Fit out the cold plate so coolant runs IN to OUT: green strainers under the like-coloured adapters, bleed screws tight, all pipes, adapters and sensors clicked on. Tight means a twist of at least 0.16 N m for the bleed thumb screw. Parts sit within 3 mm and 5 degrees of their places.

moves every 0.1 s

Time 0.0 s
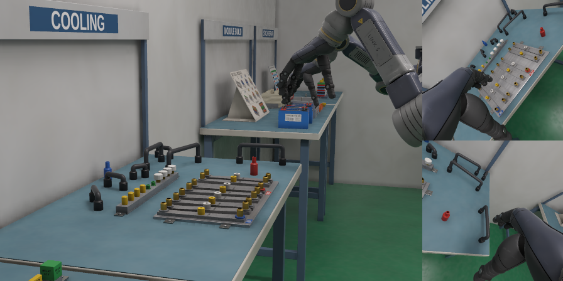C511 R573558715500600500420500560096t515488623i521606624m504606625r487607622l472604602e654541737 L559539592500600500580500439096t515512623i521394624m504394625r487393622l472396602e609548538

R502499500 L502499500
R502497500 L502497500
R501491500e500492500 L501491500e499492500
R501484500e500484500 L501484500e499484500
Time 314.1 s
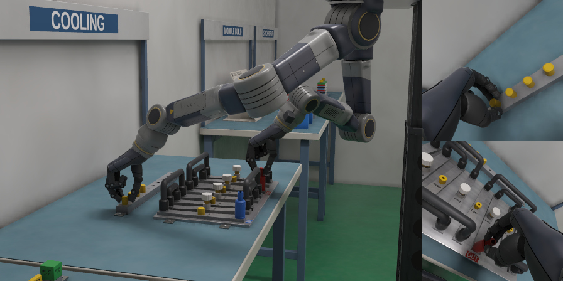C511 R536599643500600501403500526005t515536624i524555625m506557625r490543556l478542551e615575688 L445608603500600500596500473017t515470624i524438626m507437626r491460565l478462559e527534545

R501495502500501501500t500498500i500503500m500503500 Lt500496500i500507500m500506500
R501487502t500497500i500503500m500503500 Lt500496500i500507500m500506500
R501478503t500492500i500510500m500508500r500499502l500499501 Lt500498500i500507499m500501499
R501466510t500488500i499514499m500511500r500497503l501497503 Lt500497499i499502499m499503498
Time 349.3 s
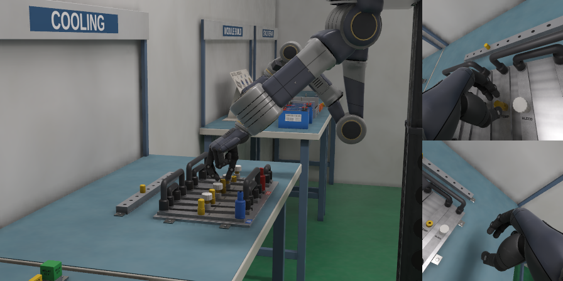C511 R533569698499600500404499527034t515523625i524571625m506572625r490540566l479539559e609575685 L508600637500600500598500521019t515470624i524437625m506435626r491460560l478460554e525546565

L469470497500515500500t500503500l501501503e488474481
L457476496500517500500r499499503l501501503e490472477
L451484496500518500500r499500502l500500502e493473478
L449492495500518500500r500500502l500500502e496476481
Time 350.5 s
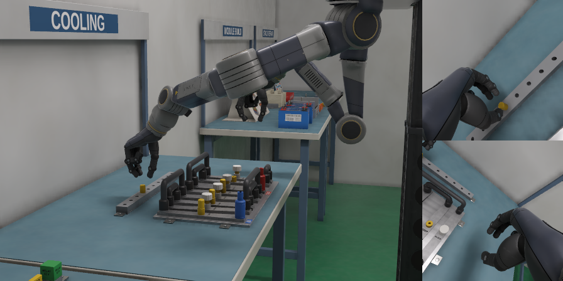C511 R533569698499600500404499527034t515523625i524571625m506572625r490540566l479539559e609575685 L453600632500600500587499450024t515473624i524434625m506433626r490460566l479461559e517526556

hold
L502501500
hold
L501501500
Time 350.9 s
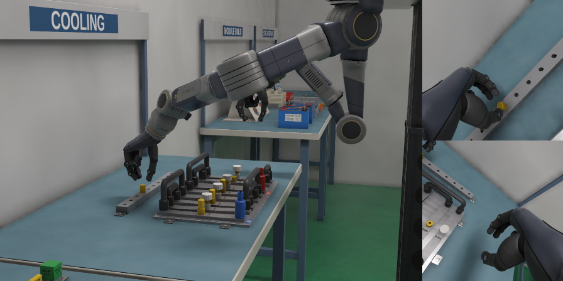C511 R533569698499600500404499527034t515523625i524571625m506572625r490540566l479539559e609575685 L453601632500600499586500450024t515473624i524434625m506433626r490460566l479461559e518527556

L502507500501501500500
L503513499e501505502
L502515499e501505504
L501514500e501506505
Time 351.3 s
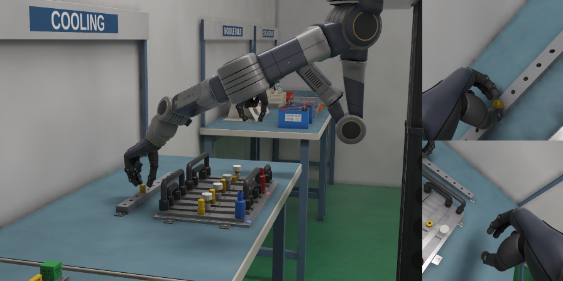C511 R533569698499600500404499527034t515523625i524571625m506572625r490540566l479539559e609575685 L453606632500600500586500449024t515473624i524434625m506433626r490460566l479461559e518529557

L502509500
hold
hold
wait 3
L501498501
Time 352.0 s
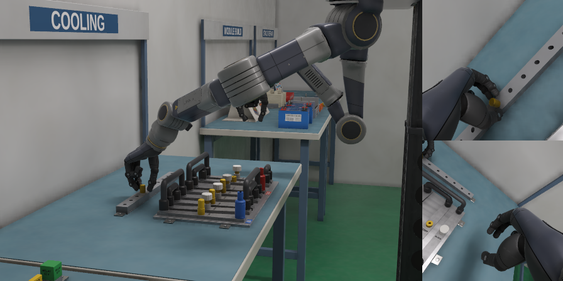C511 R533569698499600500404499527034t515523625i524571625m506572625r490540566l479539559e609575685 L453609632500600500586500449024t515473624i524434625m506433626r490460566l479461559e518530557

hold
hold
hold
Lt500496500i500504500m500506499
hold
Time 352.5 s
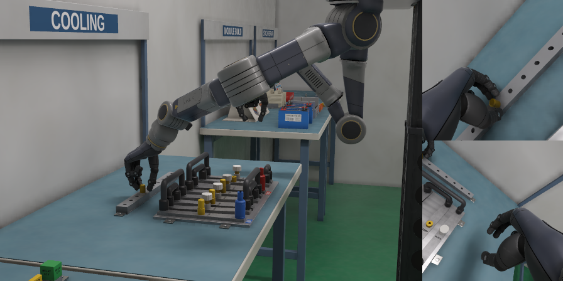C511 R533569698499600500404499527034t515523625i524571625m506572625r490540566l479539559e609575685 L453608632500600500586500449022t515472624i524435625m506435625r490460566l479461559e518530557

Lt500496500i500504500m500505500
Lt500496500i500504500m500504500
Lt500496500i500504500m500504500
Lt500496500i500505500m500505500
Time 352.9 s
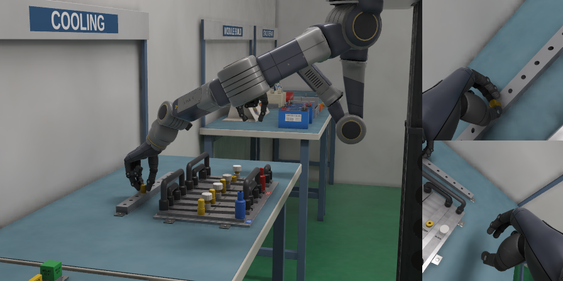C511 R533569698499600500404499527034t515523625i524571625m506572625r490540566l479539559e609575685 L453608632500600500586500449012t515467625i524441625m506441626r490460566l479461559e518530557

Lt500501500i500505500m500499500
Li500505500
Li500505500m500499499
Lt500498500m500501500
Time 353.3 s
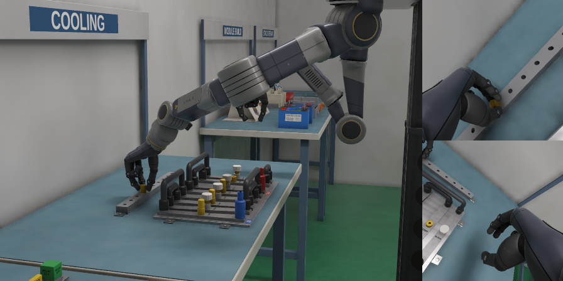C511 R533569698499600500404499527034t515523625i524571625m506572625r490540566l479539559e609575685 L453608632500600500586500449010t515469625i524447626m506440625r490460566l479461559e518530557

Lt500494499i499501499m500503499
Lt500492498i499501499m500504499r500500497l500499498
L501496500t500494498l501500497
L501490500r500500497l501500497
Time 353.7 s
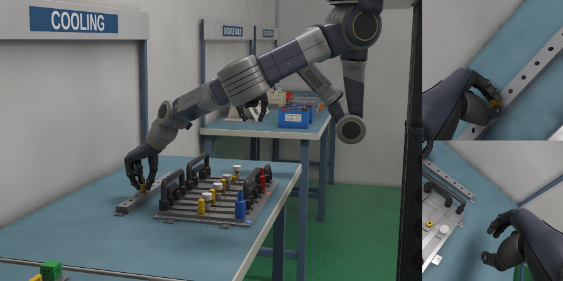C511 R533569698499600500404499527034t515523625i524571625m506572625r490540566l479539559e609575685 L453607632500600500586500449008t515466624i524446625m507440626r490460563l479461557e518530557

L501484500i499502499r500500497l501500498
L502481500500501500500r500500497l500499498
L507474503500502500500
L515464507500503500500e497481491
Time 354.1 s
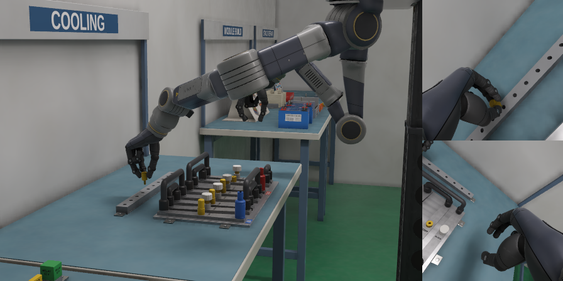C511 R533569698499600500404499527034t515523625i524571625m506572625r490540566l479539559e609575685 L455597633500600500585501447008t515466624i523446625m507440626r490460560l479460555e518526555

L525463513500504500500r500499499l500499499e497480491
L534468518500505500500m499504498
L541476522500505499500t500494498r500499498l500499498
L544482524500504499500t500493498i500503499m500505498
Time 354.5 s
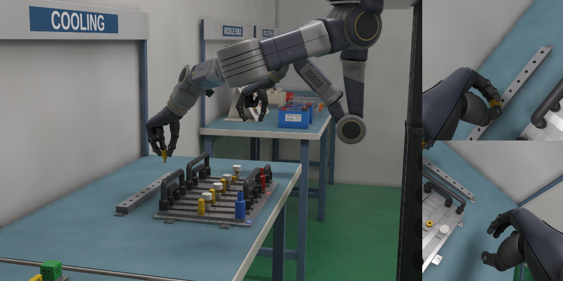C511 R533569698499600500404499527034t515523625i524571625m506572625r490540566l479539559e609575685 L468585640500600501581501442008t515466624i523446625m506441625r490459559l478459553e517520551

L546488525500504500500r500499498l500499498e496499508
L546494525500505500500t500493498e495500512
L547498525500505500500r499499498
L547502526500505500500t500494498i499501499m499504498
